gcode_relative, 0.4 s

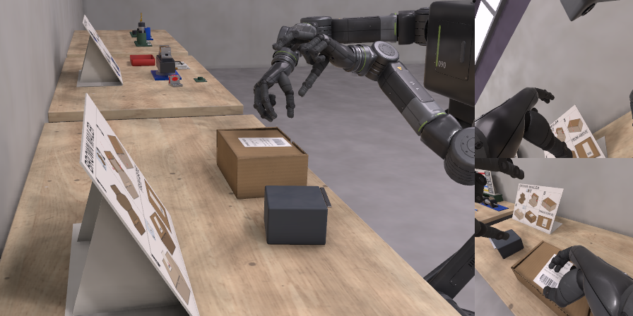R 552 45 157, -14 54 -83, 97 26 0, 36, tips 15 22 125, 24 72 126, 6 73 126, -10 40 66, -21 39 59. L 566 156 283, 84 22 -49, -50 -1 -86, 96, tips 15 12 123, 23 -105 124, 6 -106 126, -10 -40 66, -21 -39 59. Base. Camera 979 1391 495, -22 -93 -31, -97 23 1

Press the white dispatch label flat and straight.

T1 G91 G1 X10.9 Y-53.0 Z55.0 A0.0 B0.0 C0.0 S89.4
T1 M100 (thumb) -0.1 -21.8 0.2
T1 M100 (index) 0.0 22.7 0.2
T1 M100 (middle) 0.1 21.8 -0.1
T2 G91 G1 X-0.1 Y-0.7 Z0.1
